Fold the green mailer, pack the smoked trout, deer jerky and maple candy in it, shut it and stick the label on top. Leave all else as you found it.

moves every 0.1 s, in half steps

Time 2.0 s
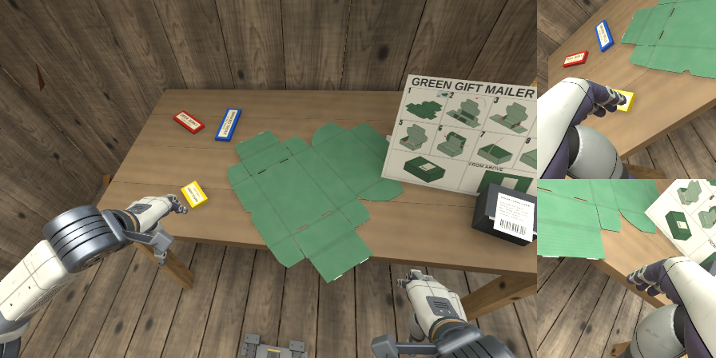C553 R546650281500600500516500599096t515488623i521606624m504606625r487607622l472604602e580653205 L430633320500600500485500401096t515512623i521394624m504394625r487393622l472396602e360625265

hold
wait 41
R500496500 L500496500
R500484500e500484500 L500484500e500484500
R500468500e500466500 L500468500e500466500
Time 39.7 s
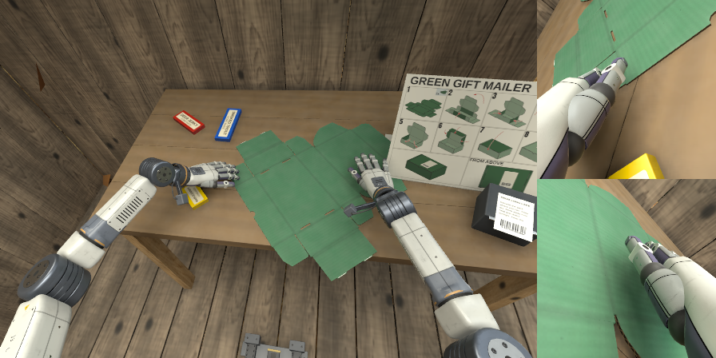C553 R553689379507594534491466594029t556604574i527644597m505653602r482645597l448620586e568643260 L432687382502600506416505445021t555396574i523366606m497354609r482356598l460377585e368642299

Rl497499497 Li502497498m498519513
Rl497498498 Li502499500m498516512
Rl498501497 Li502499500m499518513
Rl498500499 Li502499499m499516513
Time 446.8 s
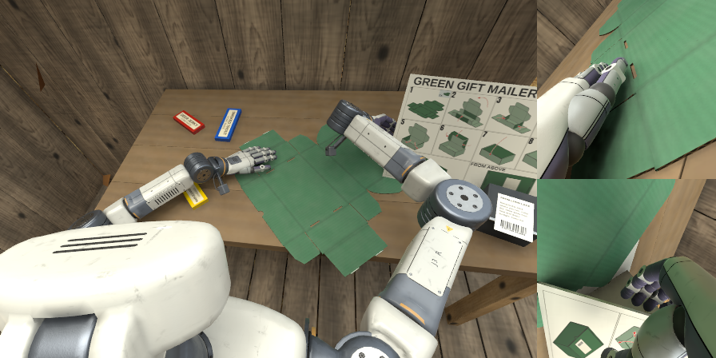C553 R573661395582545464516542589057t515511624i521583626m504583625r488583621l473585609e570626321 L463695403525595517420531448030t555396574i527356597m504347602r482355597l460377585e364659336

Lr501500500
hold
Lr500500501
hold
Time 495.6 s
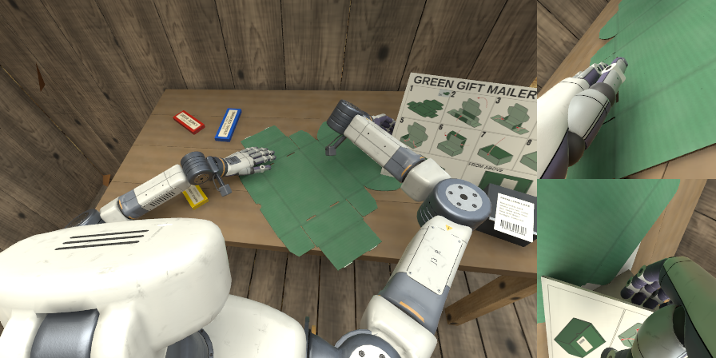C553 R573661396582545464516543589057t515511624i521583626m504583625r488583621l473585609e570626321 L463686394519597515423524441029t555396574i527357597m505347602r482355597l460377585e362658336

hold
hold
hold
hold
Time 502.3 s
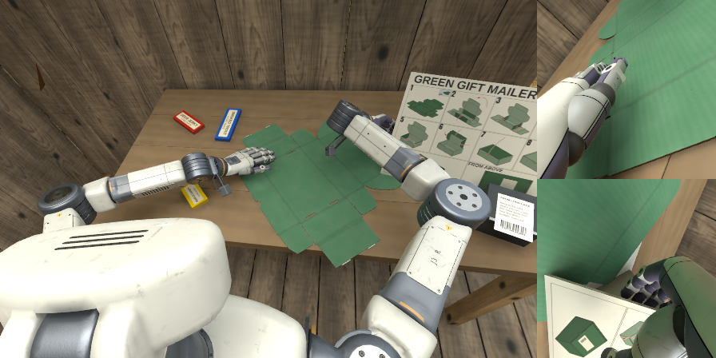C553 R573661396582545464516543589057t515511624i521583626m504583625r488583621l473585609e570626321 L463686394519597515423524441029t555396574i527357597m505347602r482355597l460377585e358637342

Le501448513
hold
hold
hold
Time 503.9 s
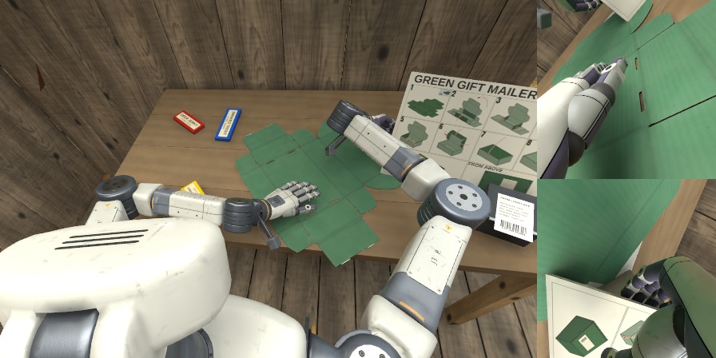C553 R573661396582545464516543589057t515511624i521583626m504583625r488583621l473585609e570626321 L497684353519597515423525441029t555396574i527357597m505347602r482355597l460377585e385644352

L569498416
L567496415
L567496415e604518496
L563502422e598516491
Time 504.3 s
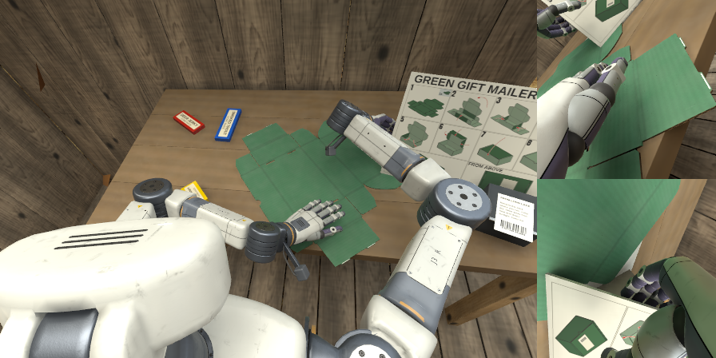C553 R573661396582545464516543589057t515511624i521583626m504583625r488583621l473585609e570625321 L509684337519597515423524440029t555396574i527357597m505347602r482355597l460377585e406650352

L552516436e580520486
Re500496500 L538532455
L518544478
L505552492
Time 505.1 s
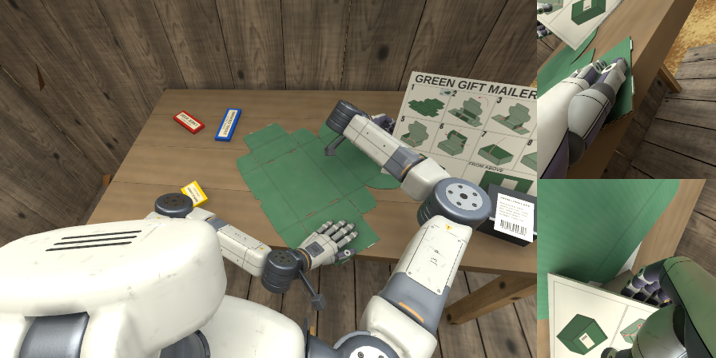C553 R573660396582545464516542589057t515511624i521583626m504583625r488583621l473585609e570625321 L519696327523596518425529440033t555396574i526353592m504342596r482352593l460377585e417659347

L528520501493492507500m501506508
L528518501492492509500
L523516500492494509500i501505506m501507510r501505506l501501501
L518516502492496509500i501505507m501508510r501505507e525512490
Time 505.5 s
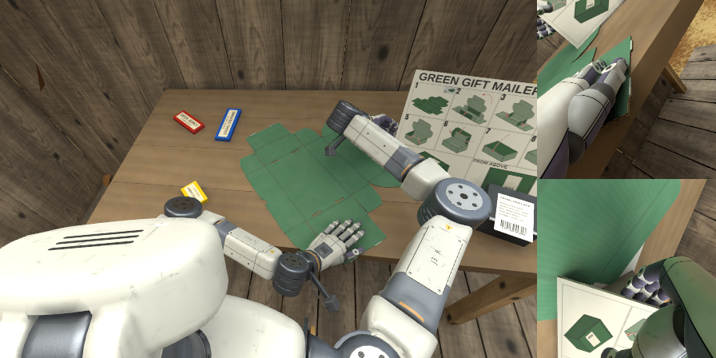C553 R573661396582545464516542589057t515511624i521583626m504583625r488583621l473585609e570625321 L524696327522596519428530437033t555396574i526353593m504342596r482352593l460377585e423661345

Li502506507m501507509r501506507
L503518502i502506507m501507509r501507509l500501502
Lm501508509r501508508l500501501
L502518501491500511500i502507508m501508509r502508508l500500501
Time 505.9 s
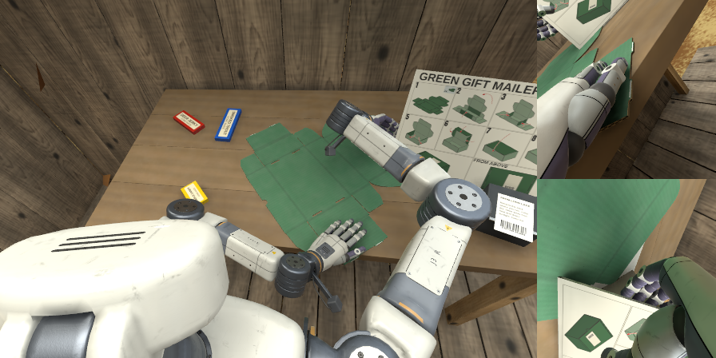C553 R573661396582545464516542589057t515511624i521583626m504583625r488583621l473585609e570625321 L525696327523595520429530436032t555396574i526355594m504343598r482353595l460378586e424662344

Li502508508m501508509l500500499
L500520500i502508508m501510511r502507508
Lm501511511
R504502500 Li502507508m501511512
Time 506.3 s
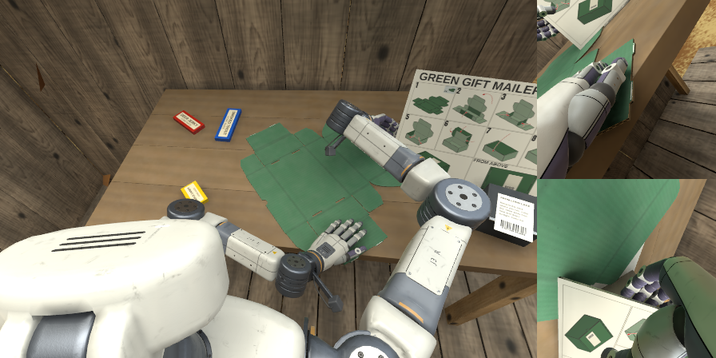C553 R573661396582545464516543589057t515511624i521583626m504583625r488583621l473585609e570625321 L525695327523595520430531436031t555396574i527356596m504345599r482354596l460378585e424662344

R513502499 Li502508508m501511512r501507508
R518502497 Li502508509m501511512r501508508
R521502497 Lm501512512
R518504495
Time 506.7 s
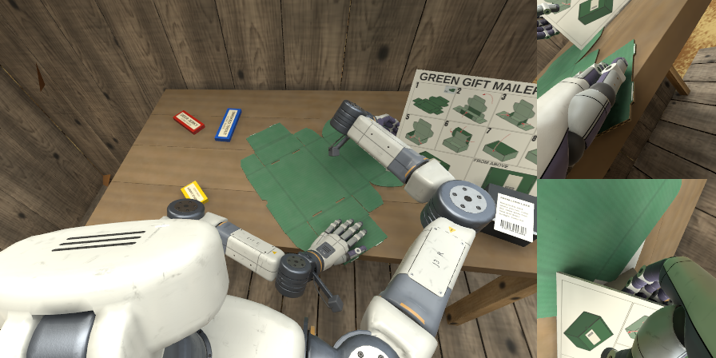C553 R576661395582544465515543589057t515511624i521583626m504583625r488583621l473587609e571625320 L525695327523595520430531436030t555396574i527357597m505346601r482355597l460378585e424662344

R510504492l499499501 Lm500512512r501507508
R505504489 Li501507507m500512512r501507508
R502504489l499497501
R502506489
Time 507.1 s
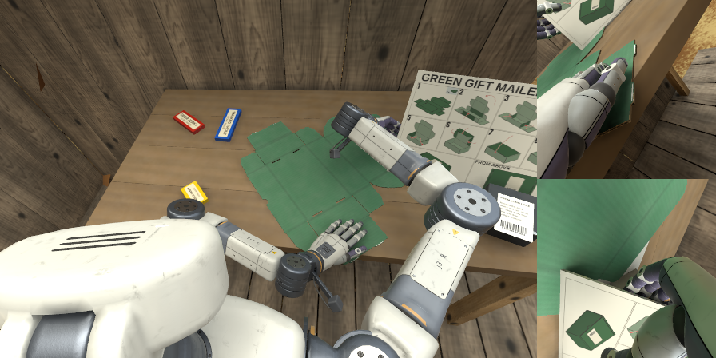C553 R576661393582544465515543589057t515511624i521583626m504583625r488583621l471587609e573626318 L525695327523595520429531436030t555396574i527357597m505346601r482355598l460378585e424662344

R502506489l501496501 Lm500513512r501507507
R502504489
R501504494l502496501 Lm500513512
Li501506506m500513513
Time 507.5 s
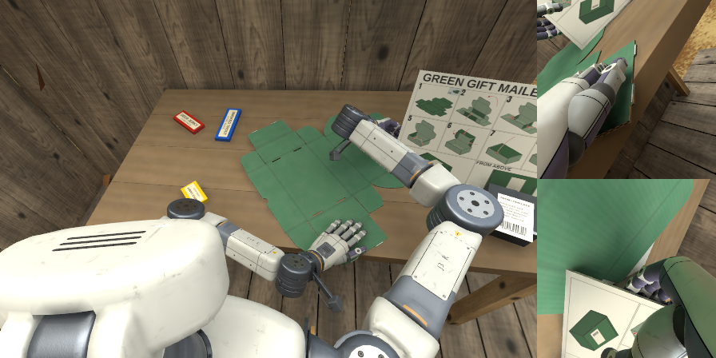C553 R576661392582544464515543589057t515511624i521583626m504583625r488583621l471587609e574626318 L525695327524595521429531436029t555396574i527357598m505346601r482355598l460378585e424662344

Lm500514513
Rl502496500
Lm500513513
Li501505506m500514514r501506506
Li501505505
Rl501499501 Lm499514513
Li501505505
hold
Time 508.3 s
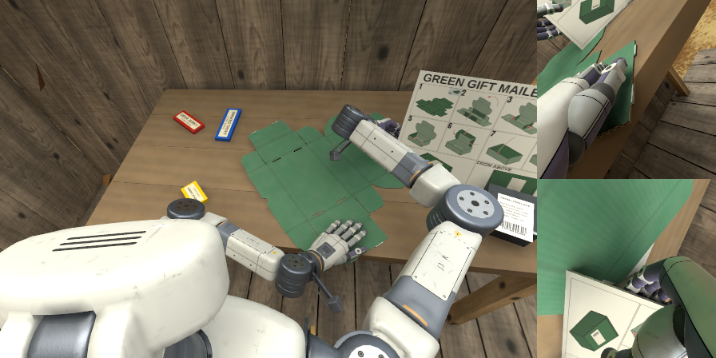C553 R576662392582545464516543589057t515511624i521583626m504583625r488583621l473586609e574626318 L525695327524595521429531437029t555396574i527357597m505346601r482356598l460378585e424662344

Lm499514514
hold
Rl500498500 Li501504505
hold
Lm499514513r501505506
Li501505505
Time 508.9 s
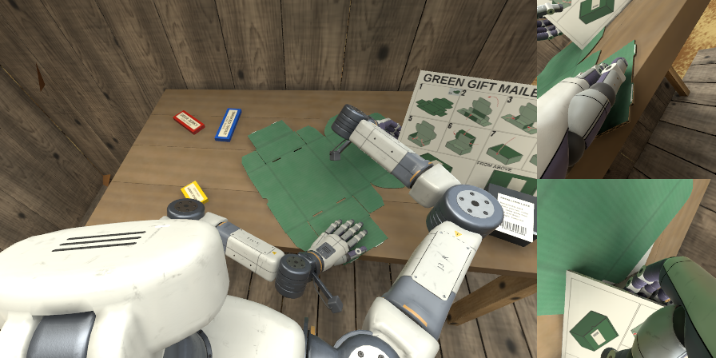C553 R576662392582545464516543589057t515511624i521583626m504583625r488583621l472586609e574626318 L525695327524595521429531437030t555396574i527357597m504346601r482355598l460378585e424662344

hold
Lm499515514r501505505
Li501504504
hold
Lr501505505
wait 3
Lm499515515
hold
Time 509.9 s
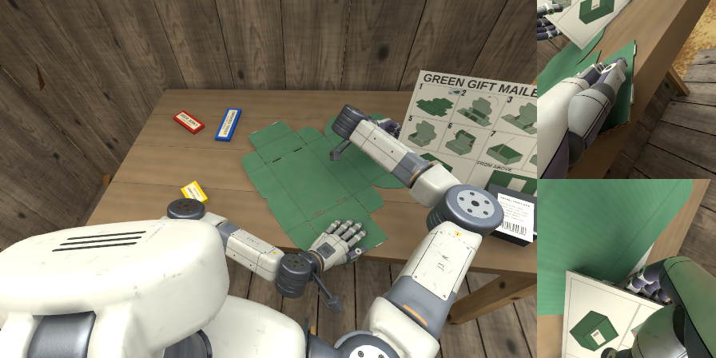C553 R576662392582545464516543589057t515511624i521583626m504583625r488583621l472586609e574626318 L525695327523595521429531437030t555396574i527357597m504346601r482355597l460378585e424662344

Lm499516515
hold
Li501503504
hold
hold
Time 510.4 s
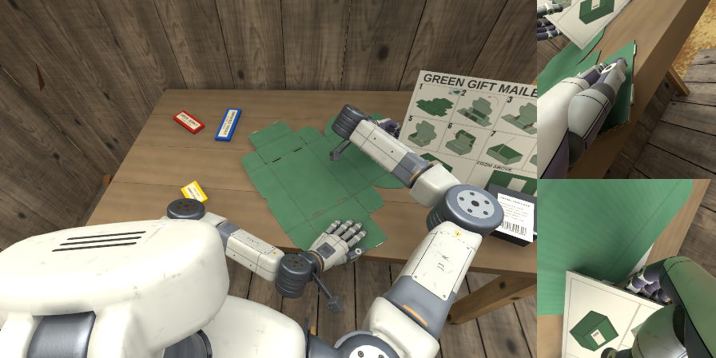C553 R576662392582545464516543589057t515511624i521583626m504583625r488583621l472586609e574626318 L525695327524595521429531437030t555396574i527356597m504346601r482355597l460378585e424662344

Rl501497500 Li501502503
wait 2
Rl500498501 Li501504504m499517515
Li501503503
Rl500499501 Li500504503
Li501502502
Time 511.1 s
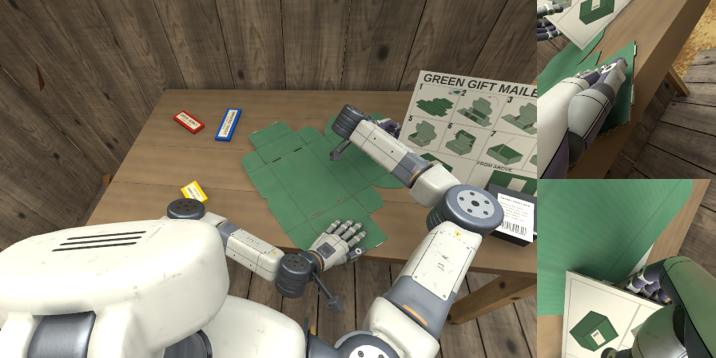C553 R576662392582545464516543589057t515511624i521583626m504583625r488583621l472586609e574626318 L525695327524595521429531437029t555396574i527357598m504347602r482356598l460378585e424662344

Li501502501
Li501502501
Li501501500r501504504
Li501500499
Li501500497m500516515
Rl500497500 Li501499496r502504505
Li501498495
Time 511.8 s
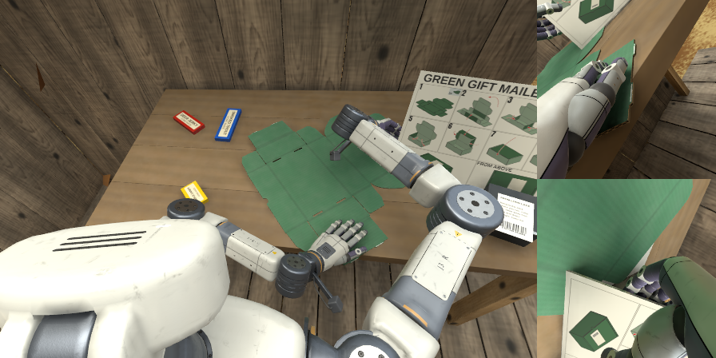C553 R576662392582545464516543589057t515511624i521583626m504583625r488583621l472585609e574626318 L525695327523595521429531437030t555396574i527356594m504345600r482355597l460378585e424662344

Li500500498
Li500499500
Lm499518517
Rl501499500 Li499500501m499519517
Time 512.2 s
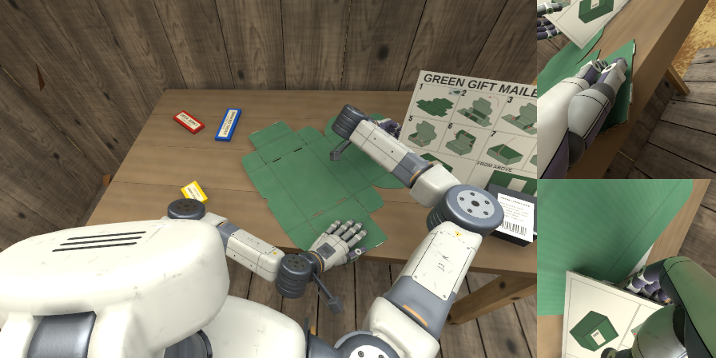C553 R576662392582545464516543589057t515511624i521583626m504583625r488583621l472585609e574626318 L525695327523595521429531437031t555396574i528354593m504345600r482354597l460378585e424662344

Li499502504
Lm500519518r501505506
Lm500520518
Li500501501
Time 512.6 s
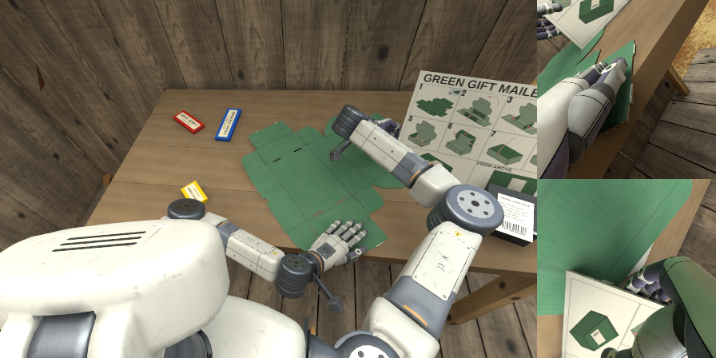C553 R576662392582545464516543589057t515511624i521583626m504583625r488583621l473585609e574626318 L525695327523595521429531437031t555396574i527355596m504346601r482355597l460378585e424662344

Rl500498501 Li500500499r501506506
L496524502i500501500
Li500502502m500520518
Rl500498501 Li500501502r501505505
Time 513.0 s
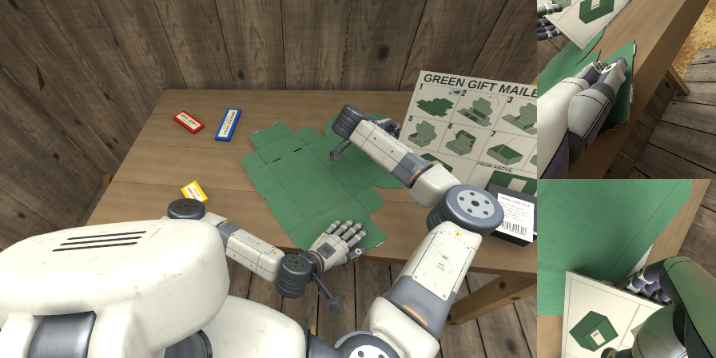C553 R576662392582545464516543589057t515511624i521583626m504583625r488583621l473586609e574626318 L525695327523595521429531437030t555396574i527356595m504346601r482355597l460378585e424662344

Li500500501m499521518
Li500501502
Rl500498500
Li500502502
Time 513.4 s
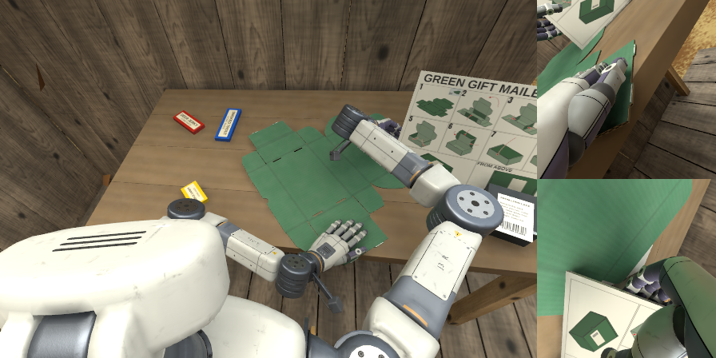C553 R576662392582545464516543589057t515511624i521583626m504583625r488583621l472586609e574626318 L525695327523595521429531437030t555396574i527356596m504346601r482355597l460378585e424662344

Rl500498500 Li500503503m500521518
Li500502502
Rl500497500 Li500502501m500521518
hold
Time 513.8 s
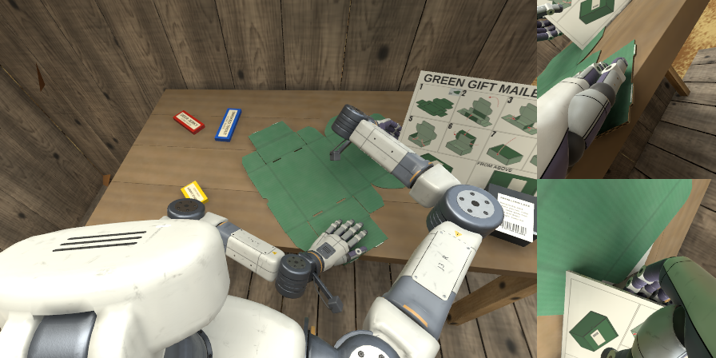C553 R576662392582545464516543589057t515511624i521583626m504583625r488583621l473585609e574626318 L525695327523595521429531437030t555396574i527356596m504346601r482355597l460378585e424662344

hold
Rl500498501 Li500502503m499521519
Li500502502
Rl500499501 Li500502503
hold
Li500501502m500521518
Li500502502
hold
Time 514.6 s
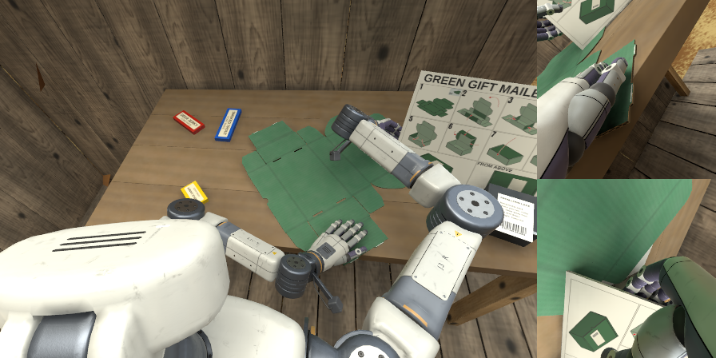C553 R576662392582545464516543589057t515511624i521583626m504583625r488583621l472586609e574626318 L525695327523595521429531437030t555396574i527357597m504346602r482355598l460378585e424662344

Lm499522518
hold
Rl500497500 Li500502503r501504505
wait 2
Lr501504504
Li500501502r501503503
Rl500499500
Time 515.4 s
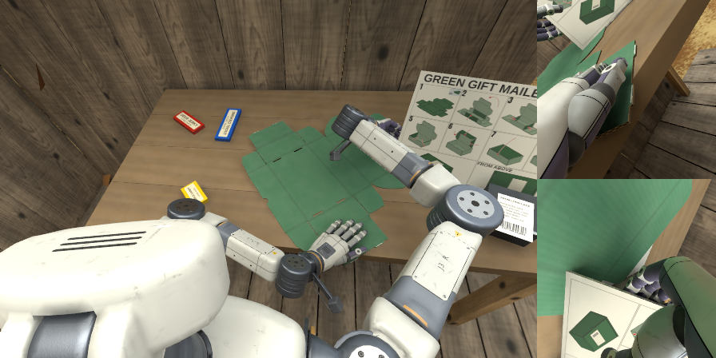C553 R576662392582545464516543589057t515511624i521583626m504583625r488583621l472585609e574626318 L525695327523595521429531437030t555396574i527356597m504347602r482355598l460378585e424662344

Li500502502r501503504
Li499503503m500522519
hold
Rl501499501 Li500502501
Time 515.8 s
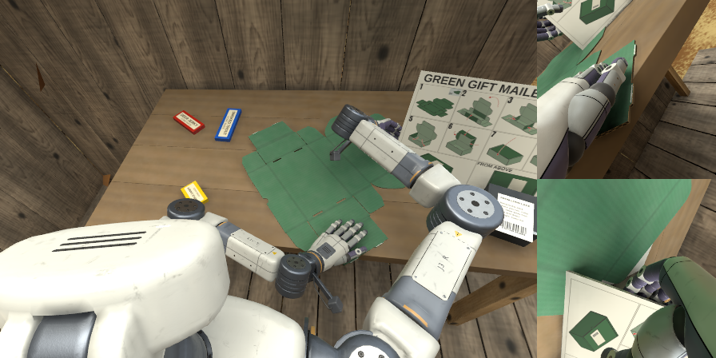C553 R576662392582545464516543589057t515511624i521583626m504583625r488583621l472585609e574626318 L525695327523595521429531437030t555396574i527357597m504346602r482355598l460378585e424662344

Li500502502r501503503
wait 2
Lr501503503
Rl500498500
Rl500497500 Lr501504503
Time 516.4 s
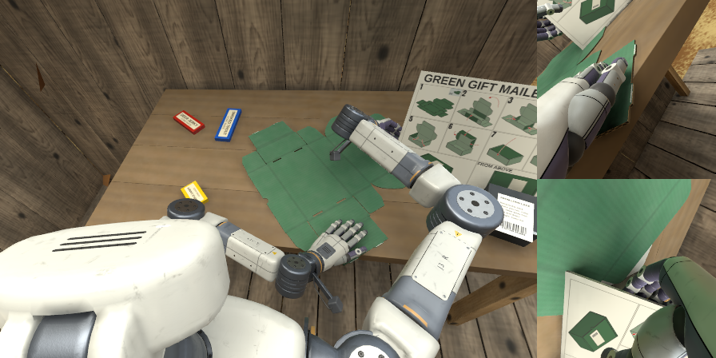C553 R576662392582545464516543589057t515511624i521583626m504583625r488583621l473586609e574626318 L525695327523595521429531437030t555396574i527356596m504346601r483355597l460378585e424662344

hold
Rl499498500
Lr501505505
Lr501504504
Rl500498501
hold
Rl500498501
Lm499523520r500503504
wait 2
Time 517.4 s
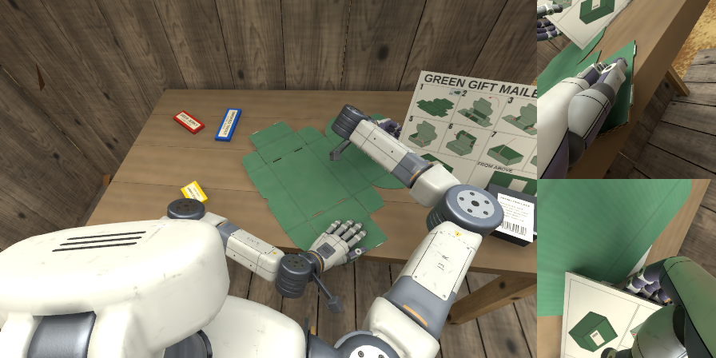C553 R576662392582545464516543589057t515511624i521583626m504583625r488583621l472586609e574626318 L525695327523595521429531437030t555396574i527356597m504346602r482356597l460378585e424662344

Lr501504505
Li500502503r501503504
hold
Lm500522519
Li500503503
Li500504504
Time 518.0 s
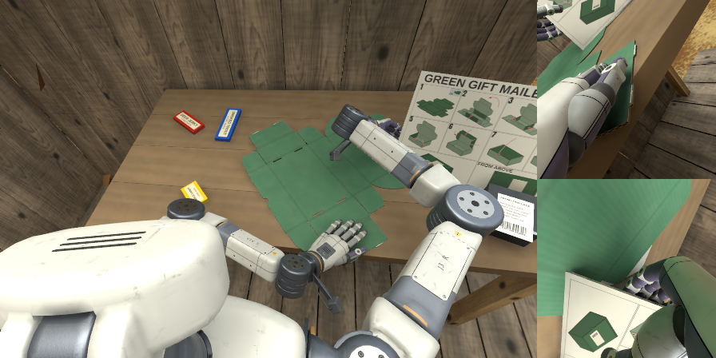C553 R576662392582545464516543589057t515511624i521583626m504583625r488583621l472585609e574626318 L525695327524595521429532437030t555396574i527357597m504346602r483355598l460378585e424662344

Rl500498500 Li500503503
Li500502502r500503503
hold
Lm499522518
Lr500502503
hold
Lm500523518r500502502
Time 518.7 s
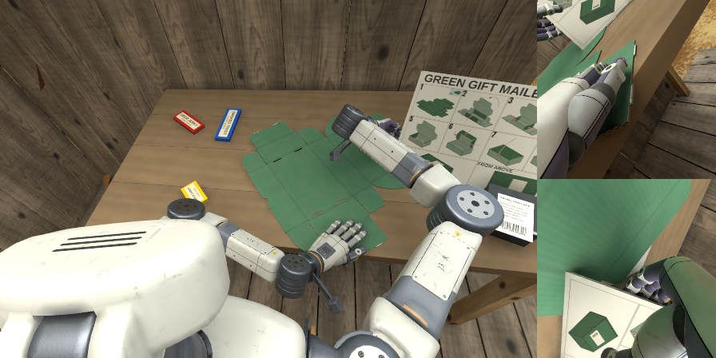C553 R576662392582545464516543589057t515511624i521583626m504583625r488583621l472585609e574626318 L525695327523595521429531437030t555396574i527357597m504346602r482355598l460378585e424662344

hold
Lr500501501
Lm500524519r501502502
Lm500524520r501503503
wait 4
Rl500499501
hold
Lm499524520r500502502
Lm499524521
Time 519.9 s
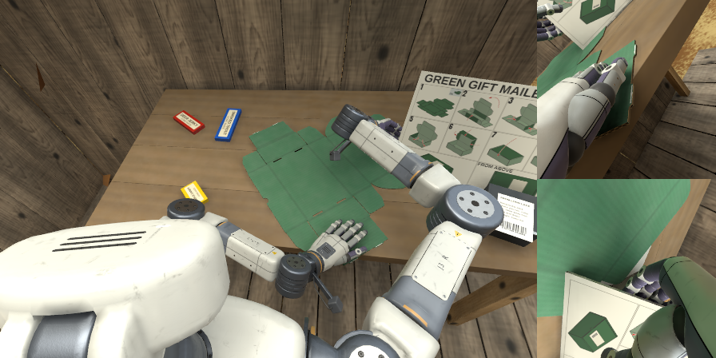C553 R576662392582545464516543589057t515511624i521583626m504583625r488583621l472587609e574626318 L525695327523595521429531437029t555396574i527357597m504347602r483355597l460378585e424662344

Rl500498500
Lr500502503
Lm500523520
Rl500498500 Lm500522519
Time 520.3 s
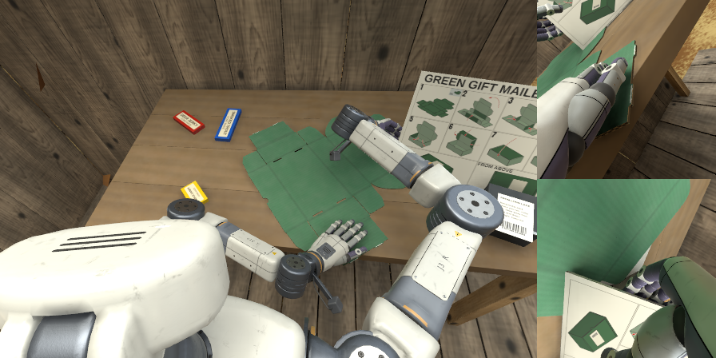C553 R576662392582545464516543589057t515511624i521583626m504583625r488583621l472586609e574626318 L525695327524595521429532437030t555396574i527357597m504346602r482355598l460378585e424662344

Lr500502502
Rl501497501 Lr500501501
Lr500502502
Lm500522519
Rl500497500
Lm500522518
hold
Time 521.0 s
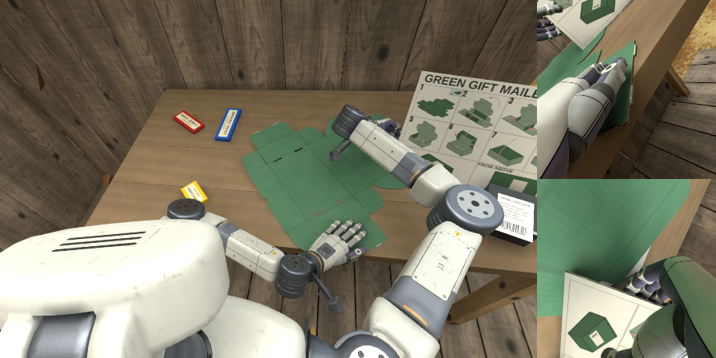C553 R576662392582545464516543589057t515511624i521583626m504583625r488583621l473585609e574626318 L525695327524595521429532437030t555396574i527357597m504346602r482355597l460378585e424662344

hold
Rl500499501 Lm500523519
hold
hold
Rl500498500 Lm500524519
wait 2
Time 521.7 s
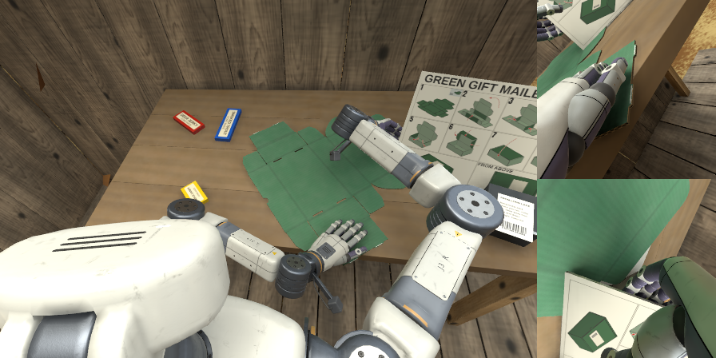C553 R576662392582545464516543589057t515511624i521583626m504583625r488583621l473586609e574626318 L525695327524595521429532437029t555396574i527357597m504347602r482355597l460378585e424662344

hold
hold
Lm500524520
Rl499498501 Lr501502502
hold
hold
Rl500497500
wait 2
Lr500502502
hold
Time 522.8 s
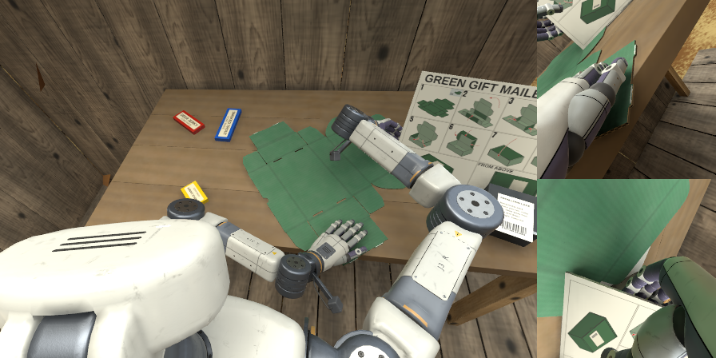C553 R576662392582545464516543589057t515511624i521583626m504583625r488583621l472586609e574626318 L525695327524595521429531437030t555396574i527357597m504347602r482355597l460378585e424662344

Rl501499501
Lr500502503
Lm499524520r500503503
Lr500502503
Rl500498500 Li499502502
hold
Rl500497500 Lr500501501
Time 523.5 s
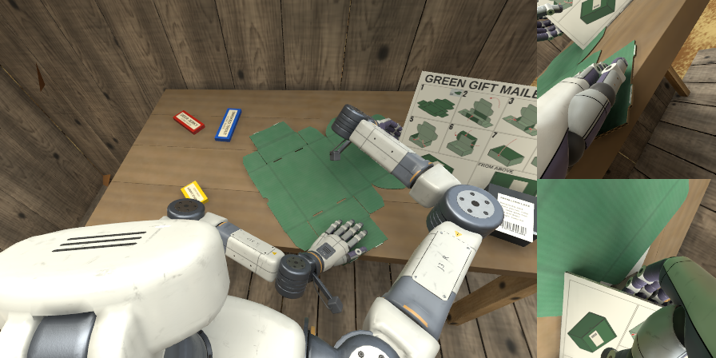C553 R576662392582545464516543589057t515511624i521583626m504583625r488583621l473585609e574626318 L525695327524595521429531437030t555396574i526357597m504347602r482355597l460378585e424662344

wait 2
Li500502503r500502502
hold
Rl499499501 Lm500524521
Li500501502r501502502
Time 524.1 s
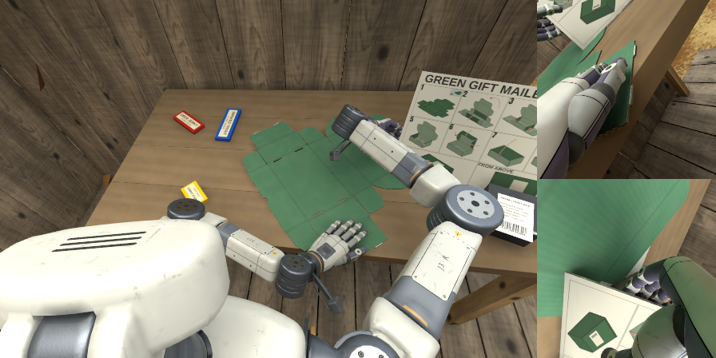C553 R576662392582545464516543589057t515511624i521583626m504583625r488583621l472586609e574626318 L525695327524595521429532437030t555396574i526356597m504346602r482355597l460378585e424662344

Li501501501
Rl500498500 Li501502502m500524520
Li500502503m500525520r500502502
Li500501501r500502502
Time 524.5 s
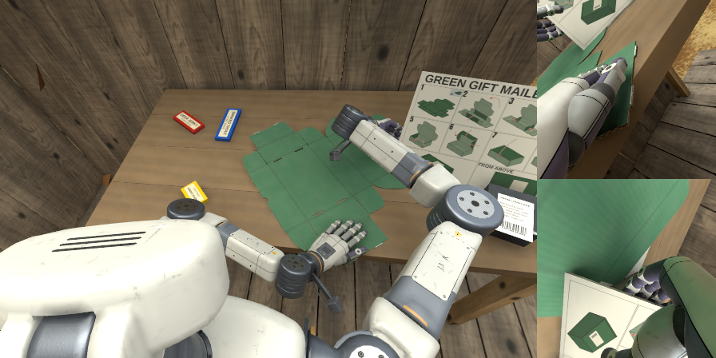C553 R576662392582545464516543589057t515511624i521583626m504583625r488583621l472586609e574626318 L525695327524595521429532437029t555396574i527357598m504347603r482356598l460378585e424662344

Lm500522519
Rl500498500 Li500500499m500523519r500502502
Li500501500m500523519
Li500502501m500522519
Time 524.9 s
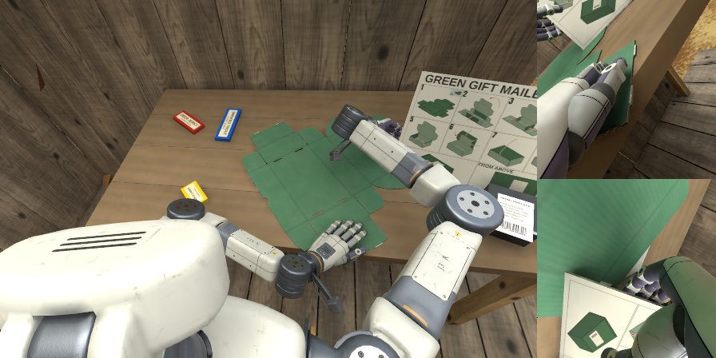C553 R576662392582545464516543589057t515511624i521583626m504583625r488583621l472585609e574626318 L525695327524595521429532437030t555396574i527356596m504346602r482355597l460378585e424662344

Rl501498501 Lr500503503
Li500503502
Lr500503504
Li500502502r500502503
Lm500522518
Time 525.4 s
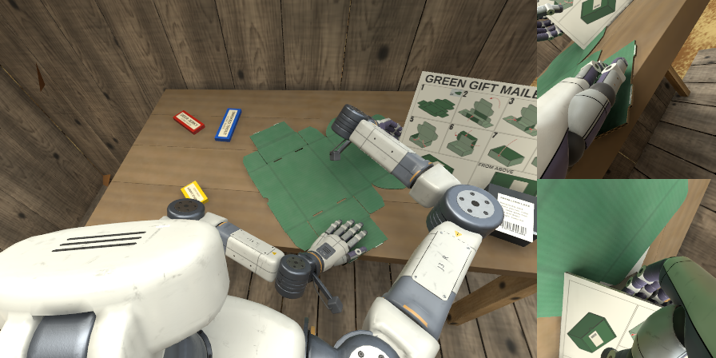C553 R576662392582545464516543589057t515511624i521583626m504583625r488583621l473586609e574626318 L525695327524595521429532437029t555396574i527358596m504346602r482355598l460378585e424662344

R501502503l500498500e499494502 L496520502
R501502517e492492509 L496496502i500502503e504512490
R497500531l499498500 L495468504m500523518e507510493
R479496537 L492448509r500500499
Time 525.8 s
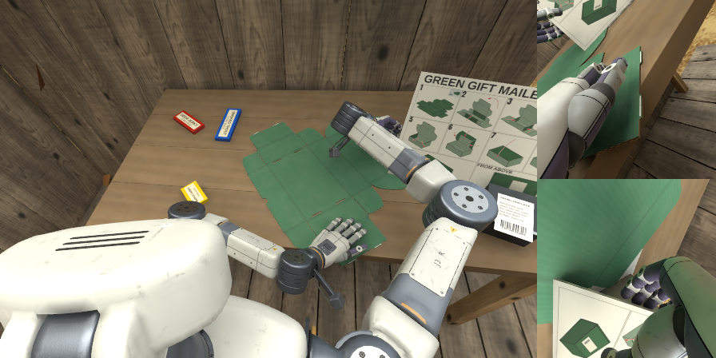C553 R575661396582545464516543589057t515511624i521583626m504583625r488583621l473583609e572625320 L525690327521596518428528436022t555396574i527359599m505358613r483357600l460378585e424664343

R461492537500498500500l500501500 L486440519493502507500i500498499m499516512r500498498
R451492533l500502500 L470458547497504505500m499503503
R448492534503498499500 L454480577499506502500i500498498m500484488r500499499
R448492534 L444496593497506501500m500480484e405474528
